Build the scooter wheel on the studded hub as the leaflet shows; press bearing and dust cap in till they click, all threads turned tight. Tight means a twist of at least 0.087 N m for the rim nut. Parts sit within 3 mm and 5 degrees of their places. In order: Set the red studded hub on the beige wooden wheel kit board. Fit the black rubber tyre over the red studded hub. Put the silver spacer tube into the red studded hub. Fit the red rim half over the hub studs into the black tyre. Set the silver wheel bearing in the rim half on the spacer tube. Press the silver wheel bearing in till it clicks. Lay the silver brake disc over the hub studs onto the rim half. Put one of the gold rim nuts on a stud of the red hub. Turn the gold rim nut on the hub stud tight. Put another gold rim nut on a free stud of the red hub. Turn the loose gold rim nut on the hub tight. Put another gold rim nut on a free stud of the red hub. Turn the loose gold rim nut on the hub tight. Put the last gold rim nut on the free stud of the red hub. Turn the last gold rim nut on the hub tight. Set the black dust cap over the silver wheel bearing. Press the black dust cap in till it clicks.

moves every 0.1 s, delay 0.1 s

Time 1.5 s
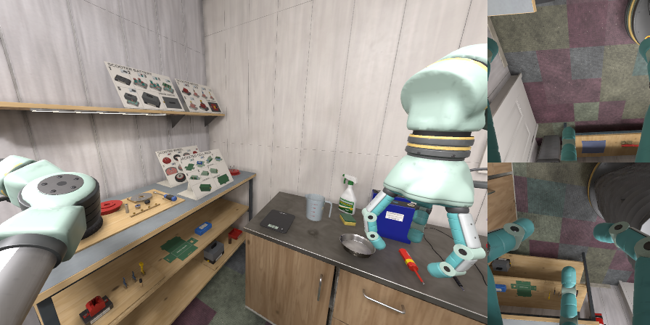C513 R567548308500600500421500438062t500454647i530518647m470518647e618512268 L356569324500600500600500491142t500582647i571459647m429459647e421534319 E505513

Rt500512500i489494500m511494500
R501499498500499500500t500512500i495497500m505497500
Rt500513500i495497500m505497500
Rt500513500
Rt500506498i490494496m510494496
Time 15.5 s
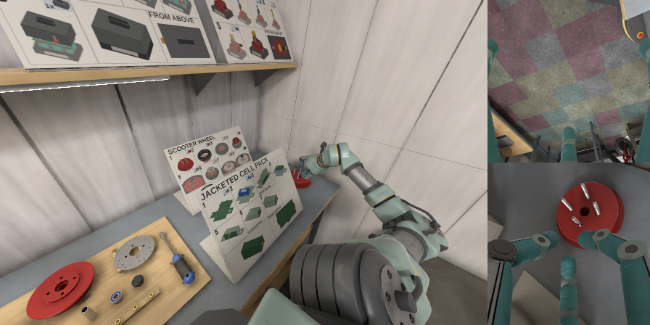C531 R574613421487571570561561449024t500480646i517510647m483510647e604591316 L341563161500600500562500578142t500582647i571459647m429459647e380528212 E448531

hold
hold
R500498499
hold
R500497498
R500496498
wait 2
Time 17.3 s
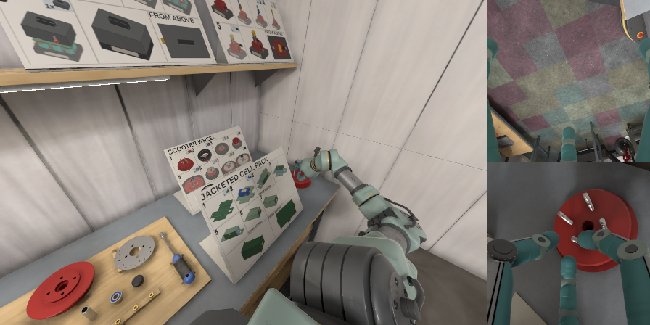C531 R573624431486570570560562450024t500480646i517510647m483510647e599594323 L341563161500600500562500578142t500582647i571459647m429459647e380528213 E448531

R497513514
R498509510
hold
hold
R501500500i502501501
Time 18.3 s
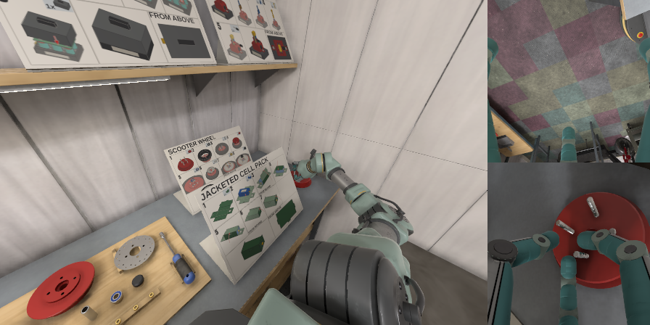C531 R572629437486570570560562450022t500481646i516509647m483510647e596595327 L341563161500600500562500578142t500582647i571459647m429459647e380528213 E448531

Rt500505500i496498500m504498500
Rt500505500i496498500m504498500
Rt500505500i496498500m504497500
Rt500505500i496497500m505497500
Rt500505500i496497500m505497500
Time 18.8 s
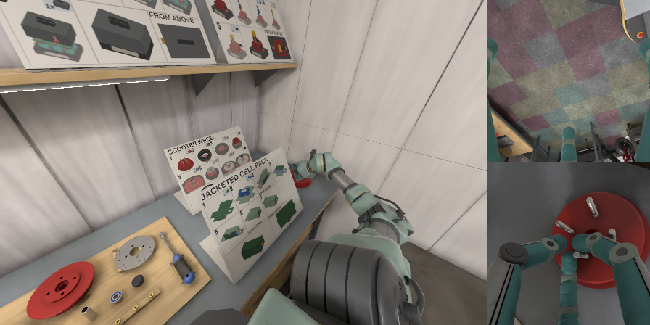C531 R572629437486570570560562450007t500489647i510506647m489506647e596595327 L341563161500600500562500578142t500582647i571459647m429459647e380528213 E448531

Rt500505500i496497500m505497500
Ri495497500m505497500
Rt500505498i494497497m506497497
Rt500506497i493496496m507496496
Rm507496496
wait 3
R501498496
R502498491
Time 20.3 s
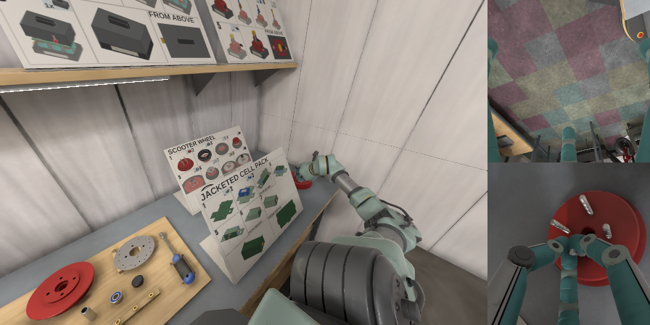C531 R574629431486570570560562450000t500493647i508503648m494504647e599596321 L341563160500600500562500578142t500582647i571459647m429459647e380528212 E448531

R513499458
R513499458e515508464
R513499458e515506463
R511499464m505498497e513502468
R507499475t500504497
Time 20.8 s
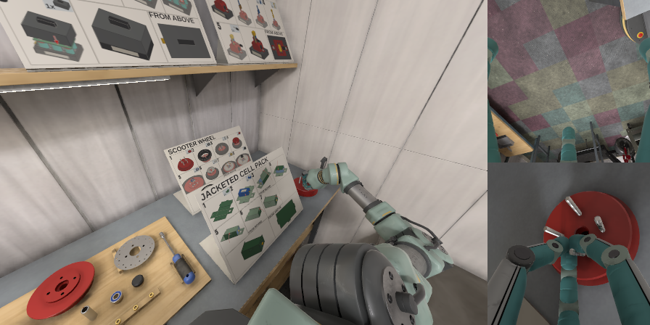C531 R578629417486569571560563450000t500493647i508503648m494504647e605599308 L341563161500600500562500578142t500582647i571459647m429459647e380528213 E448531

hold
hold
R501499497t500505498
hold
hold
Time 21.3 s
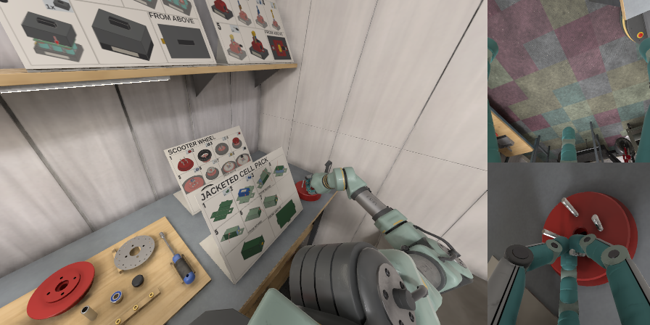C531 R579629411486570570560562450000t500493647i507503648m494504647e607599303 L341563161500600500562500578142t500582647i571459647m429459647e380528213 E448531

hold
Rt500504498
Rt500498500i499501499m499501500
Rt500470506i523515505m475515506
Rt500443503i550530502m449530503
Rt500437498i555532498m444533499
Rt500446493m456527494
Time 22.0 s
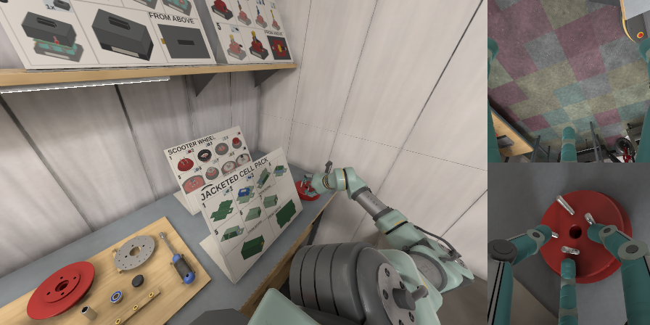C531 R580629411486569571560563450063t500458652i537522653m469515652e607599303 L341563161500600500562500578142t500582647i571459647m429459647e380528213 E448531

Rt500475493m459528490
Rt500494498m458529487
Rt500502501m457531485
Rt500503501m456532482
Rt500503500m483513491
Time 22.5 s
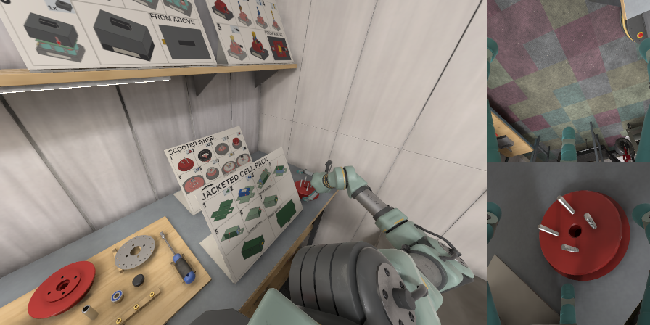C531 R580629411486570570560562450141t500422646i565538647m429541645e608598303 L341563161500600500562500578142t500582647i571459647m429459647e380528213 E448531

Rt500502500m500501500
Rm505499503
R501496499m507498504
R501489500m508498504
R501481500m508497503
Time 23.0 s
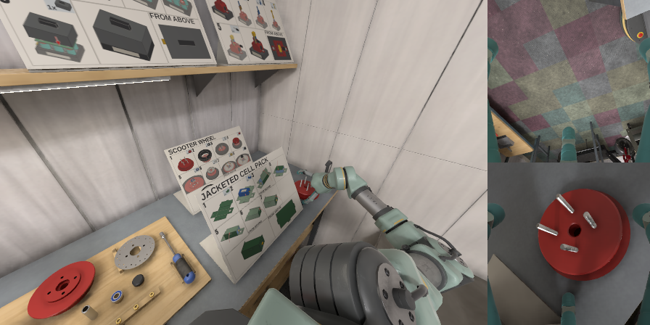C531 R580629411486570570560562450141t500424646i566538647m427542644e608598303 L341563161500600500562500578142t500582647i571459647m429459647e380528213 E448531

R500475500m506496502
R500473499m503497501
R500472499
R500476500498500500500
R500484501493500499500e502480517
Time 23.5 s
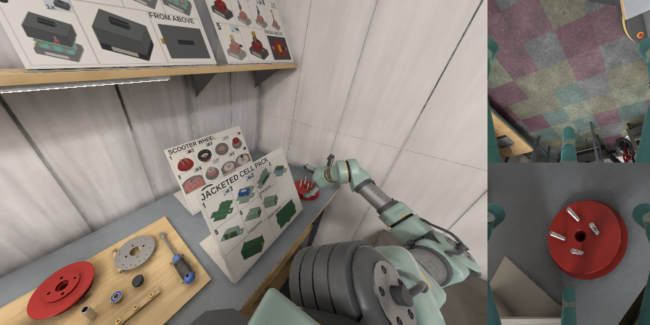C531 R580620411486570570560562450136t500424647i566538647m434538646e610593304 L341563161500600500562500578142t500582647i571459647m429459647e380528213 E448531

R501491503488500498500e501475523
R501496504485500497500e499471528
R501497505484500497500e497469530
R501497505484500496500e495469531
R501498505483500496500
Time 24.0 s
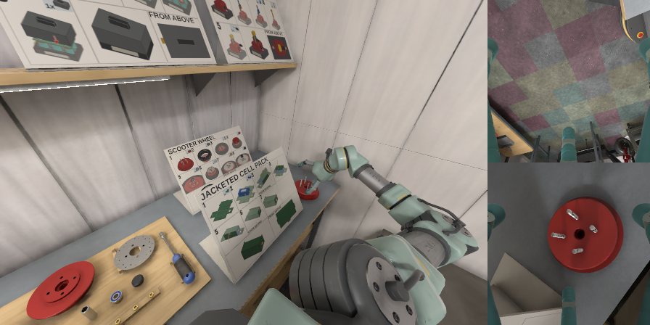C531 R580618412488580559562552441136t500424647i566538647m434538646e610585311 L341563161500600500562500578142t500582647i571459647m429459647e380528213 E448531

R502498505483500496500
R501498505483500497500
R501498504483500497500
R501498504483500497500
R501498504483500497500
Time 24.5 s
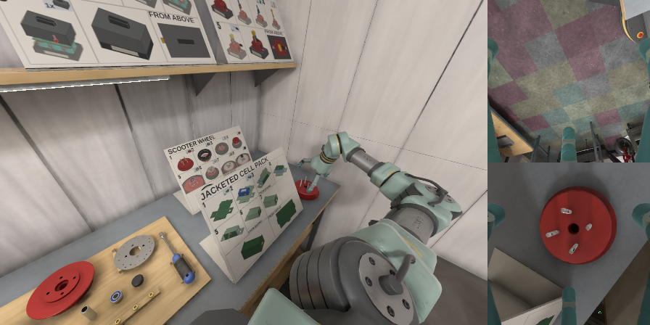C531 R580618414492591540564535432136t500424647i566538647m434538646e607574322 L341563161500600500562500578142t500582647i571459647m429459647e380528213 E448531

R501498505484500496500
R501498505484500496500
R501498505484500496500
R501498505483500497500
R501498505483500497500
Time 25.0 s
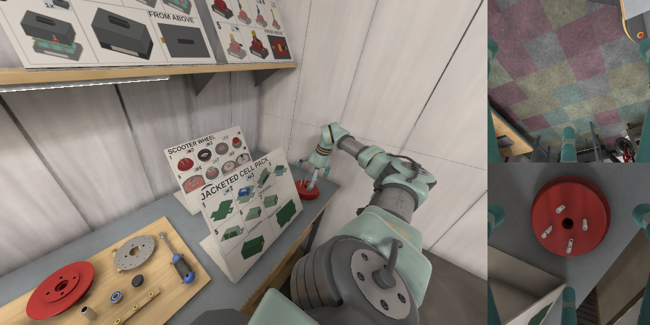C531 R581618416497599517565515426136t500424647i566538647m434538646e597563336 L341562161500600500562500578142t500582647i571459647m429459647e380527212 E448531

R500498505483500497500
R500498504486500497500
hold
hold
hold
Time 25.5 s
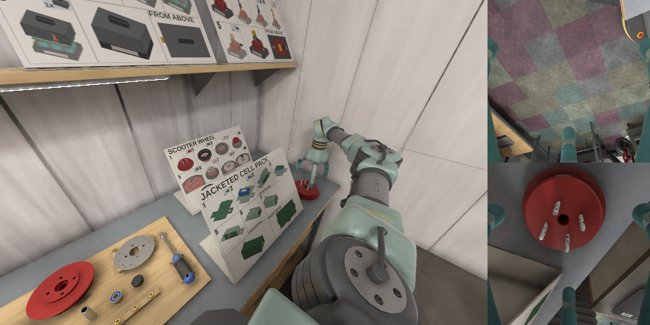C531 R581619417499600500565501424136t500424647i566538647m434538646e588559345 L341563160500600500562500578142t500582647i571459647m429459647e380527212 E448531

hold
hold
hold
R497507501
R494515503
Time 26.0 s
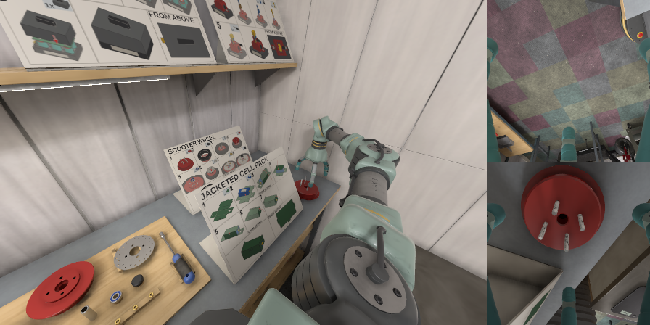C531 R581619417500600500565500424136t500424647i566538647m434538646e586559346 L341562160500600500562500578142t500582647i571459647m429459647e380527212 E448531

R493524503500500499500
R495528502
R498530501
R499530500
R500529499
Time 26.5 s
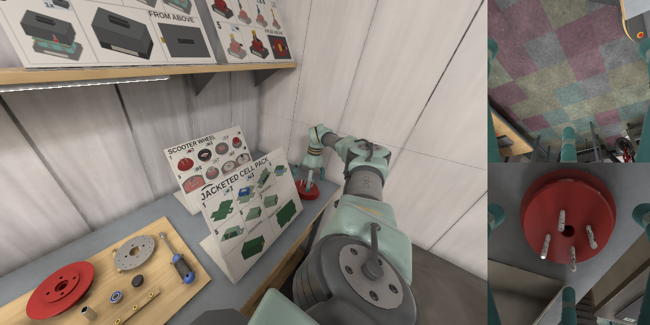C531 R580628418501600499565499424136t500424647i566538647m434538646e584559348 L341563160500600500562500578142t500582647i571459647m429459647e380527212 E448531

R500527498
R501523498
R500517498
R501510499
hold
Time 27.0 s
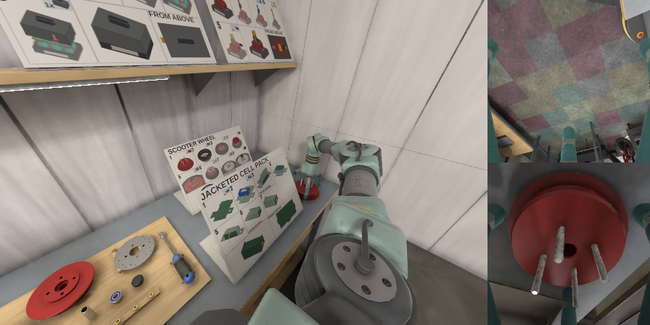C531 R580638418501600500565499424136t500424647i566538647m434538646e581560350 L341562160500600500562500578142t500582647i571459647m429459647e380527212 E448531

hold
R500499498
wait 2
Rt500503500i497498500m504497500
Rt500504500m505497500
Rt500504500i497498500m505497500
Rt500503500i497498500m505497500
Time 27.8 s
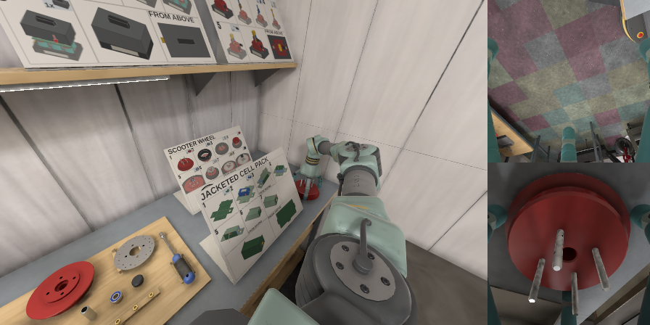C531 R580639418501600500565499424129t500427647i563537647m437536647e581561350 L341562160500600500562500578142t500582647i571459647m429459647e380527212 E448531

Rt500502500i497498500m505497500
Rt500502500i497498500m505497500
Rt500503500i497498500m505497500
Rt500503500i497498500m501500500
Rt500503500i497498500
